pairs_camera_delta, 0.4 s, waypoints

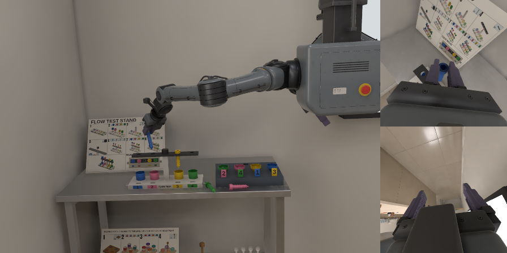R 625 -28 1696, 62 79 6, 16 -21 96, 94. L -199 22 1725, -39 56 73, 81 -16 56, 24. Camera 606, -5 -98 -20

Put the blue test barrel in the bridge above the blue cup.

R: position x=+0 y=+0 z=+0 rotation rx=+0.0 ry=-0.1 rz=+0.0 | L: position x=-41 y=+10 z=-43 rotation rx=+15.9 ry=+19.8 rz=+10.8 grip=-4
